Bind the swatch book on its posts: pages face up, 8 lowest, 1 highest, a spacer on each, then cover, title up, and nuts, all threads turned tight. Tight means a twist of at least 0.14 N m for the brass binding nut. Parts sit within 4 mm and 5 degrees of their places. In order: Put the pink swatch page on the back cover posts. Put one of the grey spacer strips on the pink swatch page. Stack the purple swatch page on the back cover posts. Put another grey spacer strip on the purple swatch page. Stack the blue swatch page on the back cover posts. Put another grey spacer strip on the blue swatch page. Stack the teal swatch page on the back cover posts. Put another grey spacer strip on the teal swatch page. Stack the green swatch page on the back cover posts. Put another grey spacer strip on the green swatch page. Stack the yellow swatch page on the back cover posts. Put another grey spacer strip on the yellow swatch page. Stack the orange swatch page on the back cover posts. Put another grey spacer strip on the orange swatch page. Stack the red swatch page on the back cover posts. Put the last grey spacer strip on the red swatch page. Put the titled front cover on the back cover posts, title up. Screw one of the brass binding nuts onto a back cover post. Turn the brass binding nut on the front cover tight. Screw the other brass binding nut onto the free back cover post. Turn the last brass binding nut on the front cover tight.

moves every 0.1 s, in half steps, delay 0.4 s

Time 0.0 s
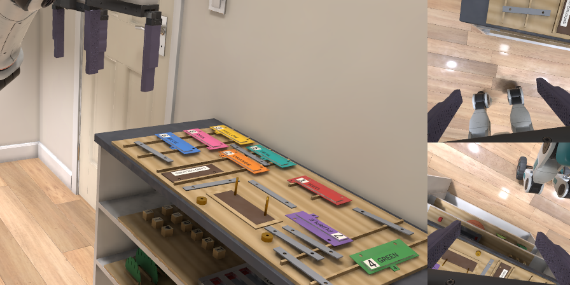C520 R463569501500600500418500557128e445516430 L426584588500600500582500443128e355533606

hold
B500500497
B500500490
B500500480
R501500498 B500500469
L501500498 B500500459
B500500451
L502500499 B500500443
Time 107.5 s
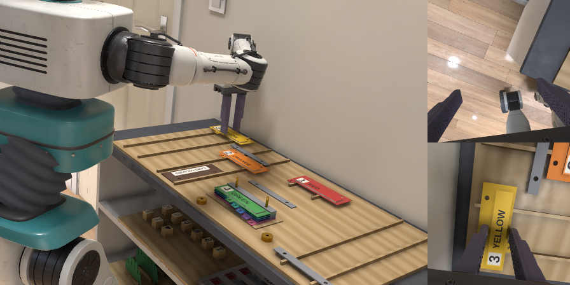C520 R528642655500600500419500441036e528576580 L415614649500600500592500460128e340552646

hold
R500500500500500500486
hold
hold
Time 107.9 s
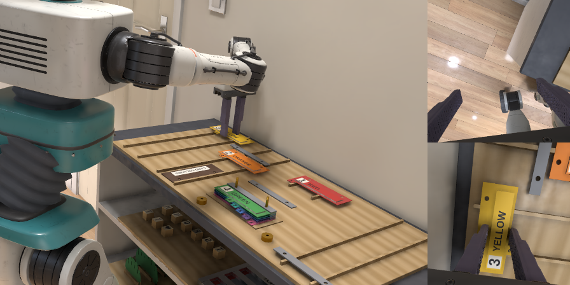C520 R528644655500600500419500441036e528577580 L415614649500600500592500460128e340552646

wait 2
R500500500500500500492
R498494499
R497484497
R492464490e513482489
R484442481e521472483
R479436478e522470481
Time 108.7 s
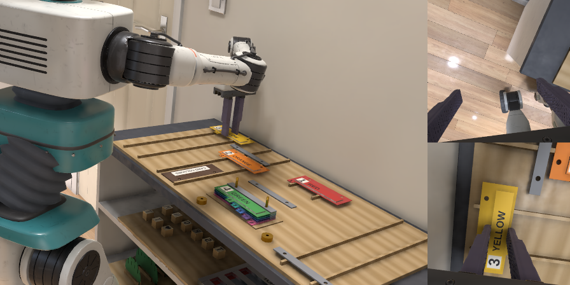C520 R528644655500600500419500441027e528577580 L415614649500600500592500460128e340552646

R478448480499500502500e517478484
R483466485e508490492
R492486492
R497498497
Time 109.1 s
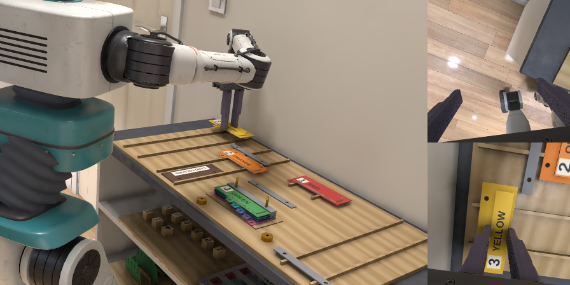C520 R526636653501600501419501441027e531573578 L415614649500600500592500460128e340552646

hold
hold
B500500496
B500500486
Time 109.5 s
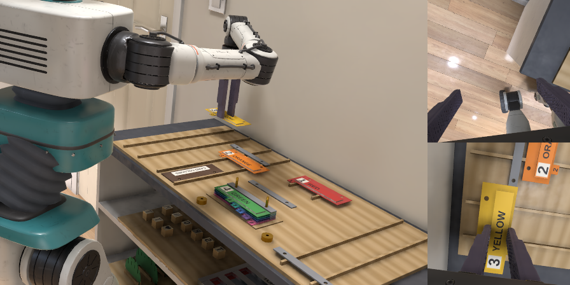C520 R523628650500600501419500441027e533570575 L415613649500600500592500460128e340552646

B500500472
R502500499 L502500499 B500500459
R503500497 B500500447
L502500501 B500500438
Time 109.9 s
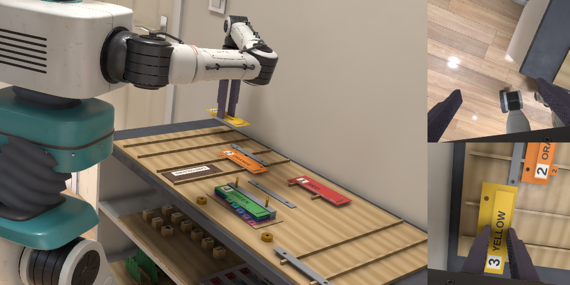C520 R524628649500600500419500441027e533570575 L416614649500600500591500459128e340552646

L502500501 B500500431
B500500428
R501500498 B500500429
B500500433
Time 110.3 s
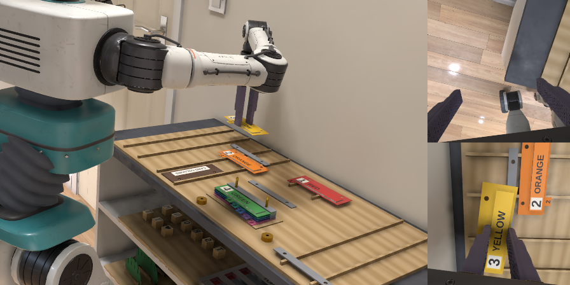C520 R538628632500600500412500453027e537570560 L431614648500600500585500447128e354552654

R500500500 B500500439
B500500447
R499500502 B500500458
B500500472
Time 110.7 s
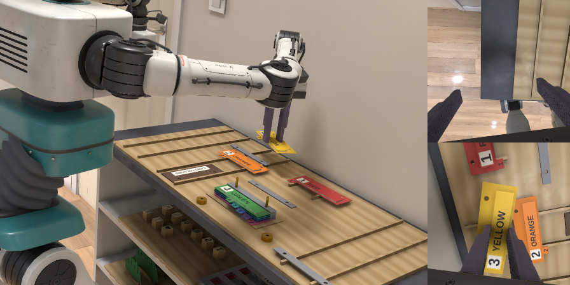C520 R556628603500600501404500473027e539570533 L455614642500600500571500430128e381552664

L498500501 B500500487
R499498504
hold
R499500502
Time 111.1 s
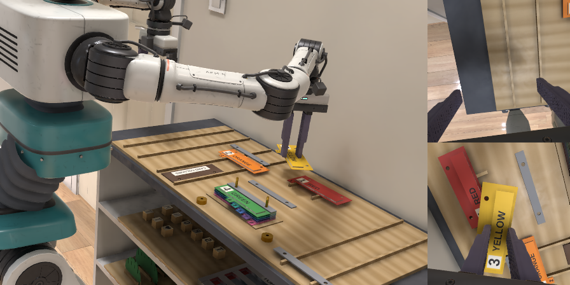C520 R564629581500600501401500488027e537570513 L470614634500600500560500420128e402552668

hold
hold
hold
R494500492500496500500
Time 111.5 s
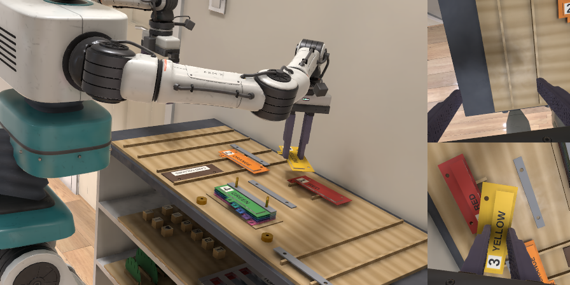C520 R565628580500600500401500489027e536570511 L471614634500600500559500419128e405552669

R483500479500492500500
R461502452500484500500
R441504426500474500500
R429504409499468502500
R423504403497466503500
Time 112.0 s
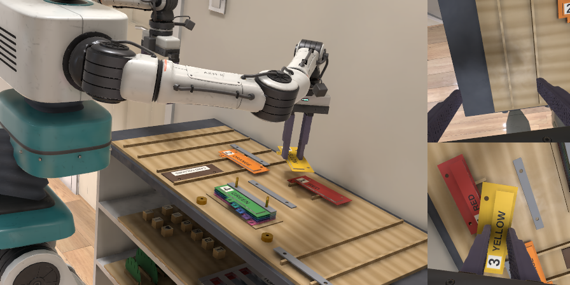C520 R564628579500600500401500487027e536570510 L471614634500600500559500419128e405552669

R421506400498464501500e484500396
R421508402498464501500e477496399
R428512412499468504500e474492412
R442514429499474504500
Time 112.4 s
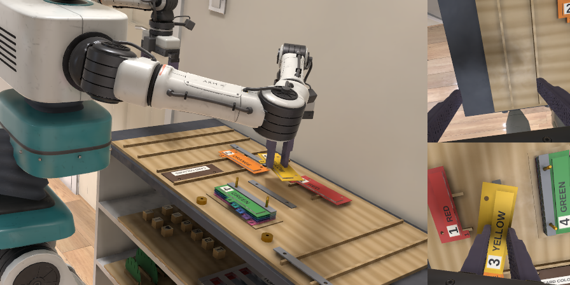C520 R551629562501600501405501468027e537573491 L471614634500600500559500419128e405552669

R464512455498484501500
R484508481498492501500
R495504495
hold
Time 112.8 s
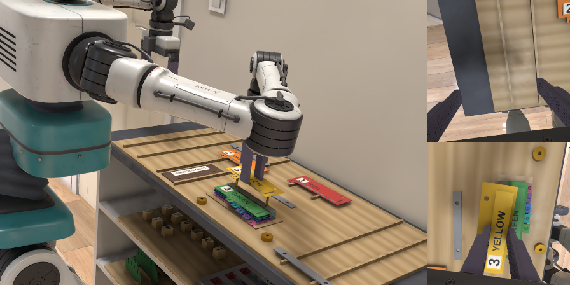C520 R535631542501600501416501445027e533572469 L471614634500600500559500419128e405552669

hold
hold
hold
hold
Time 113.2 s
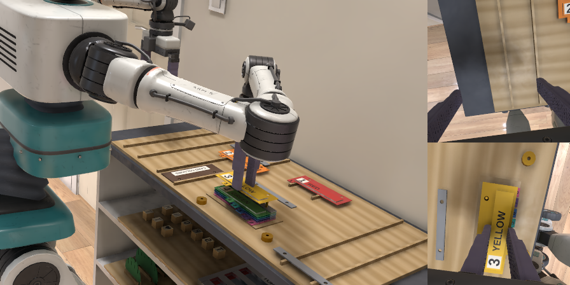C520 R531633538500600500420500440027e530572463 L471614634500600500559500419128e405552669

hold
R502500501501500498500
hold
R500502500502500499500
R500506500
R500510500
R500512500
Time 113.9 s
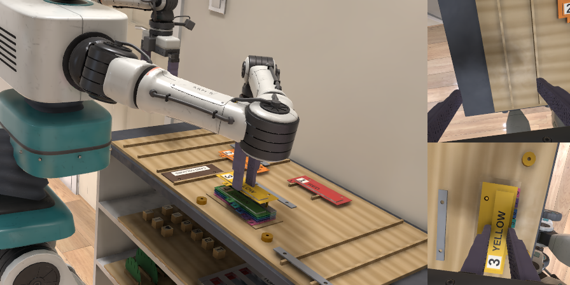C520 R532633538501600500420501441027e530572463 L471614634500600500559500419128e405552669

R498512501
R498512501
R500510500
R502510501
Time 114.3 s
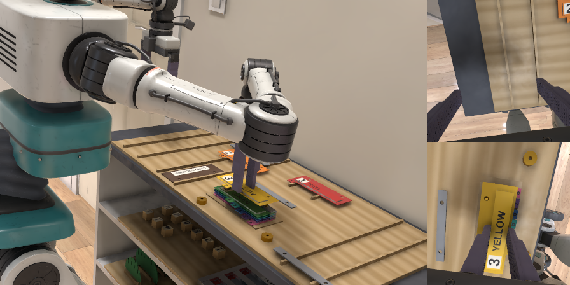C520 R532634538501600501420502441027e530572463 L471614634500600500559500419128e405552669

R500510500
R500512500
R500512500
R500510500
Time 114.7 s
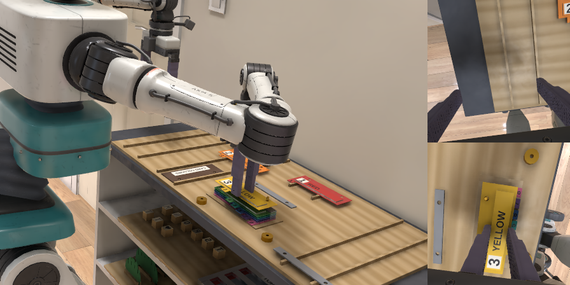C520 R531637538501600501420501441027e530573463 L471614634500600500559500419128e405552669

hold
hold
R500500500500500500510
R500500500500500500508
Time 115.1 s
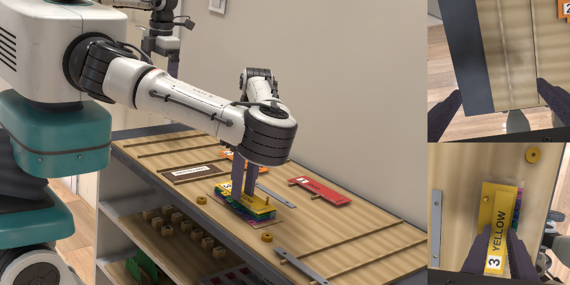C520 R531639538501600501420501441027e530574463 L471614634500600500559500419128e405552669

hold
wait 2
R501490498
R502476494
R514464473
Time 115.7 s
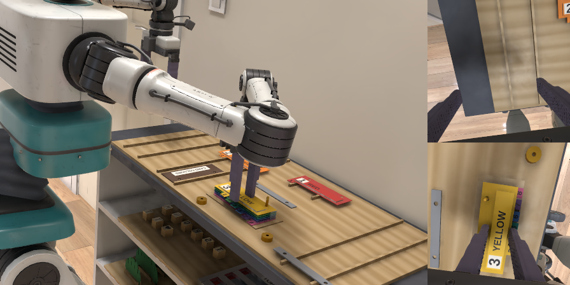C520 R531640538501600501420501441037e530574463 L471614634500600500559500419128e405552669

R528454441
R540464411
R549484393
R554500382
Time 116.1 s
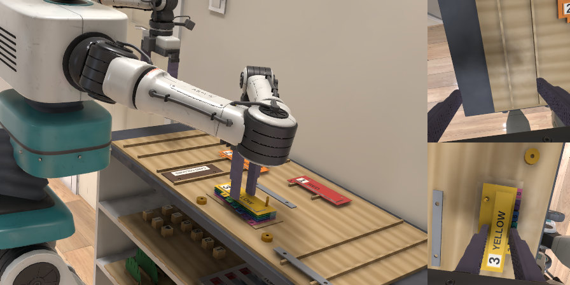C520 R532637538501600501420502441035e529574462 L471614634500600500559500419128e405552669

R555502380498500501500
R555512380
R555524380
R550534389
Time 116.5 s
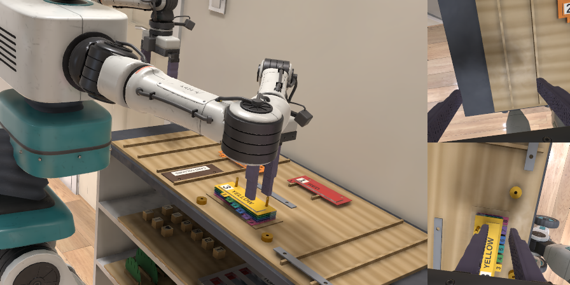C520 R540630520501600501420502441035e520568447 L471614634500600500559500419128e405552669

R545540402
R530534434498500499500
R515520467
R506508491
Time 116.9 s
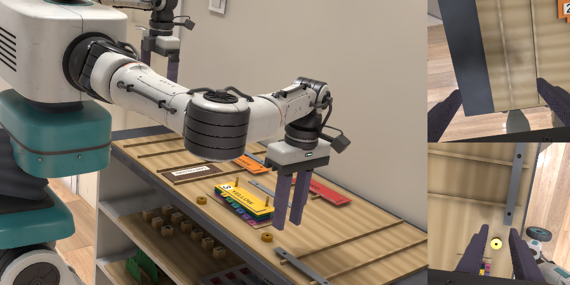C520 R552633493500600501420500441035e507562434 L471614634500600500559500419128e405552669

R501504498
hold
hold
hold
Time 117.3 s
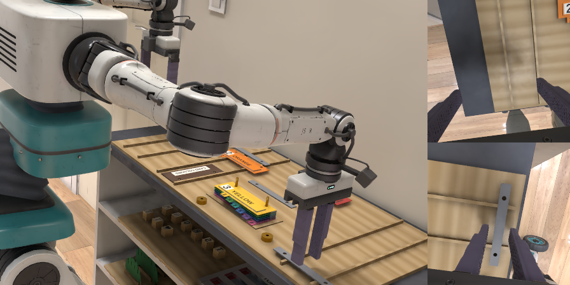C520 R559640478500600500419500441035e502560431 L471614634500600500559500419128e405552669

R500506500
R500512500
R500516500
R499514502
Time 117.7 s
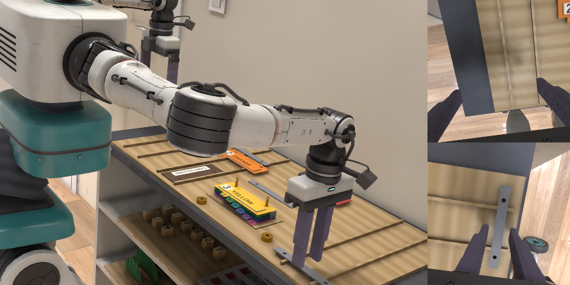C520 R559640478500600500419500441035e502560431 L471614634500600500559500419128e405552669

R498510501
R500508500
hold
hold
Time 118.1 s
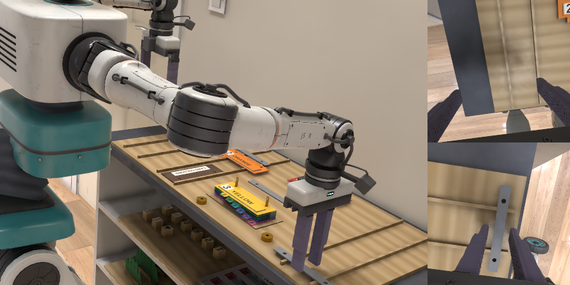C520 R559643478500600500420500441035e503560431 L471614634500600500559500419128e405552669

hold
R498500499500500500477
hold
R500500500
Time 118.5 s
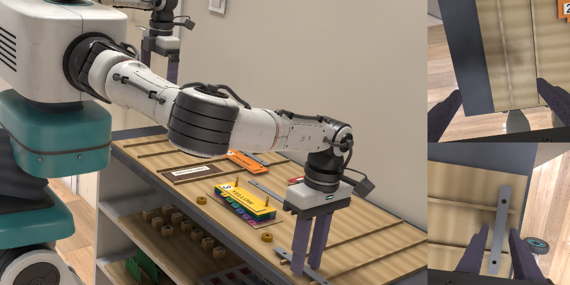C520 R559644478500600500420500441035e503560431 L471614634500600500559500419128e405552669

hold
hold
hold
R499492502502500501492
R498478506
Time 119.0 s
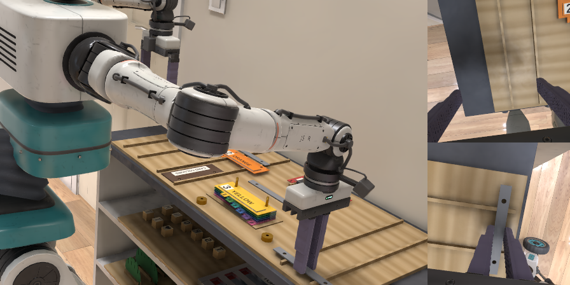C520 R559644478500600500420500441017e503560431 L471614634500600500559500419128e405552669

R491458525
R481438555
R472440588
R464462611
R459484624
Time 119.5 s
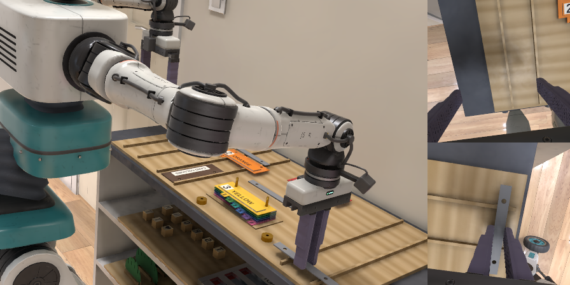C520 R559641479500600501419500441017e503560431 L471614634500600500559500419128e405552669

R458496627e570528564
R458502627500500500500e571524575
R458502625
R460506620
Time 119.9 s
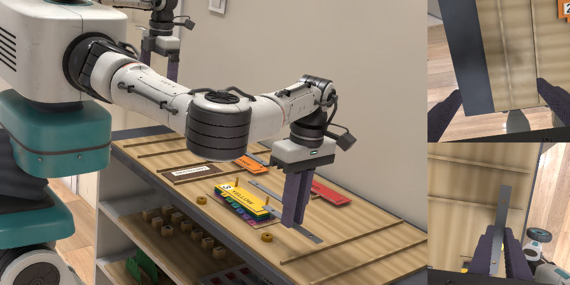C520 R552630500500600500419500441017e509563435 L471614634500600500559500419128e405552669

R463510606
R473512580
R487510542
R496506515
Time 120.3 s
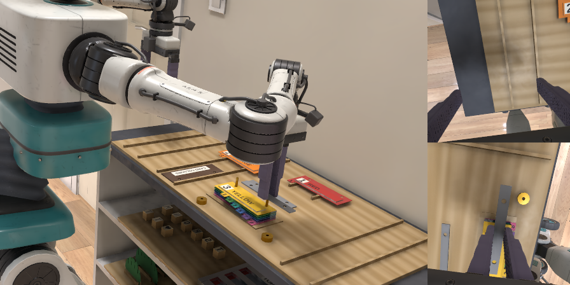C520 R543631527501600500420500441017e524569452 L471614634500600500559500419128e405553669

hold
hold
hold
hold
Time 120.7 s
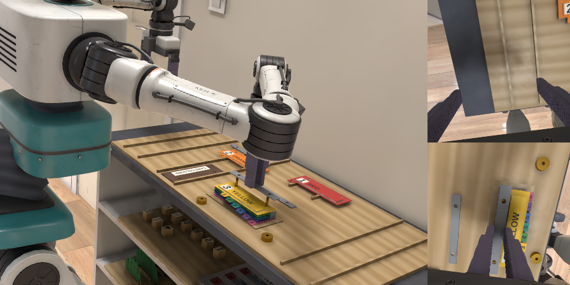C520 R538633542500600500419500441017e532573467 L471614634500600500559500419128e405552669

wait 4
R498500501
R497504503
R498508501
R500510500
R500512500
R500512500
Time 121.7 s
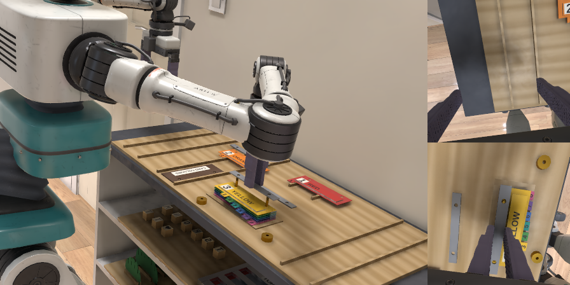C520 R537633542500600500419500441017e532573467 L471614634500600500559500419128e405553669

R500512500
R500510500
R500510500
R500512500
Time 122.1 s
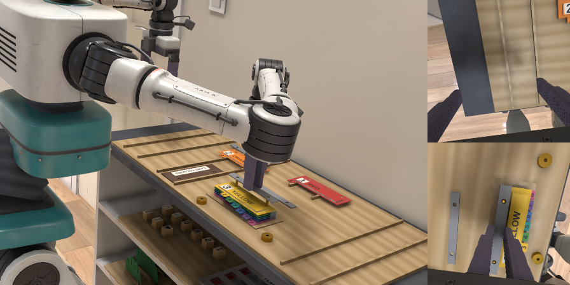C520 R537635542500600500420500441017e532574467 L471614634500600500559500419128e405553669

R500510500
hold
R500502500
hold
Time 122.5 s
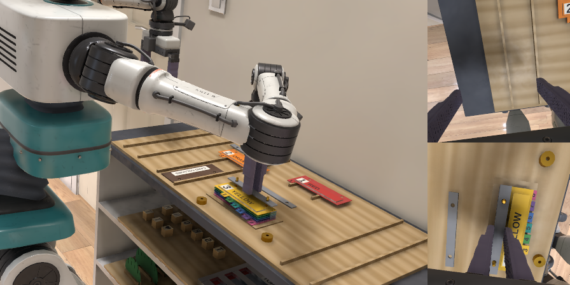C520 R537637542500600500419500441017e532575467 L471614634500600500559500419128e405553669

hold
R500500500500500500519
hold
hold
hold
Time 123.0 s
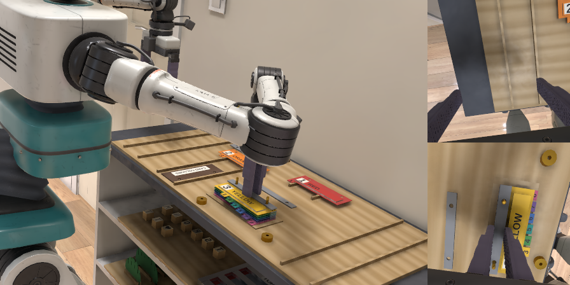C520 R537639542500600500420500441017e531576467 L471614634500600500559500419128e405553669

hold
hold
R499496502
R500486506
R499474520
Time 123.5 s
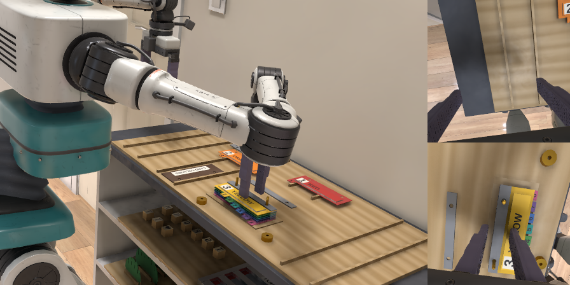C520 R537639542500600500420500441036e531576467 L471614634500600500559500419128e405553669

R497464551
R497460582e526490581
R497476605e525490608
R498492617
R497502621
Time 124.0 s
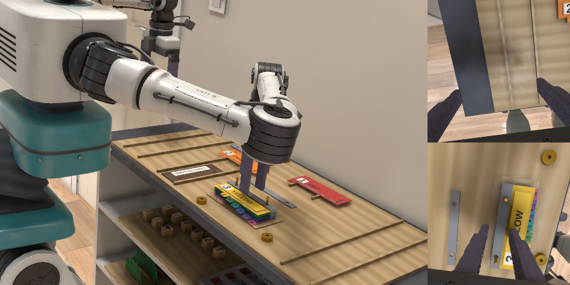C520 R537636544500600500419500441036e532575469 L471614634500600500559500419128e405553669

R496508623
R494522623
R495532619
R497538603
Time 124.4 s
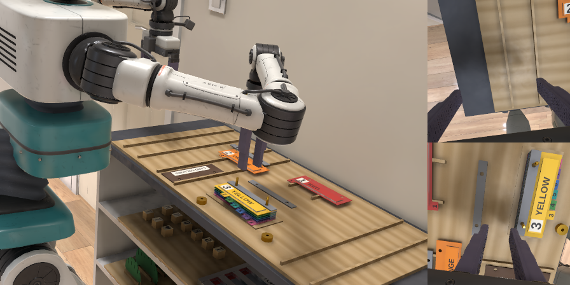C520 R536630566500600500420500441036e537574492 L471614634500600500559500419128e405553669

R499536581
R500526546
R501514519
hold
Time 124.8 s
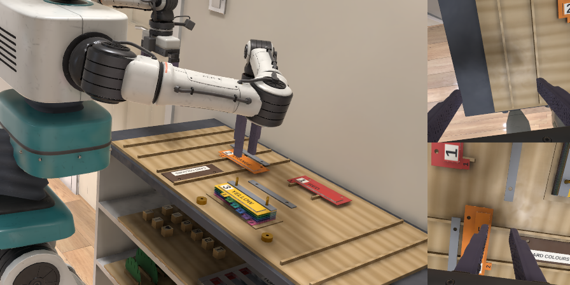C520 R535634592500600499420499441036e534575518 L471614634500600500559500419128e405552669

hold
hold
hold
hold
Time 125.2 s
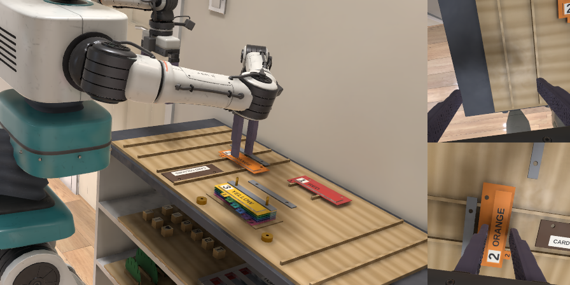C520 R534640604500600500420500441036e529577529 L471614634500600500559500419128e405552669

R500506500
R500514500
R502516501
R502514501
R500512500
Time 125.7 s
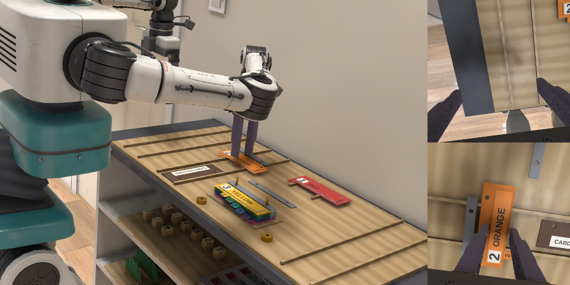C520 R534640604500600500420500441036e529577529 L471614634500600500559500419128e405553669

R500508500
hold
hold
R500500500499500502486
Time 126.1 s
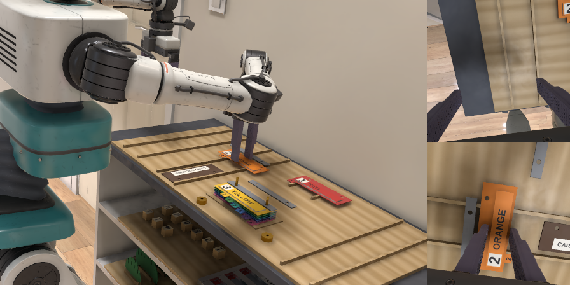C520 R535643604500600500419500441036e529578529 L471614634500600500559500419128e405553669

hold
hold
hold
hold
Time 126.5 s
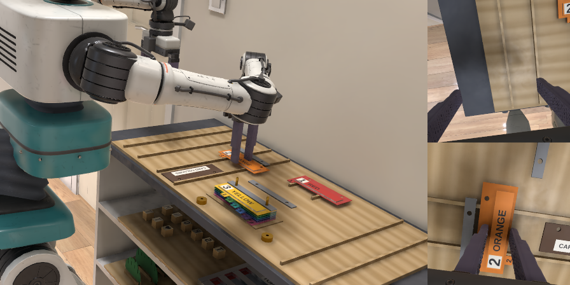C520 R535644604500600500420500441036e529579529 L471614634500600500559500419128e405553669

hold
R500498500500500500492
R501486496
R499470489
R498448460e522476458
R496434429e532470428
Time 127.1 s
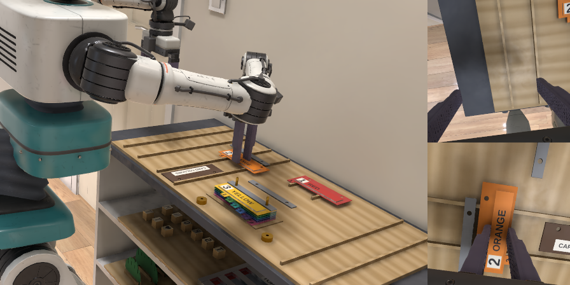C520 R535644604500600500420500441027e529579529 L471614634500600500559500419128e405553669

R495450395
R492476376
R492494367
R491498365498500501500
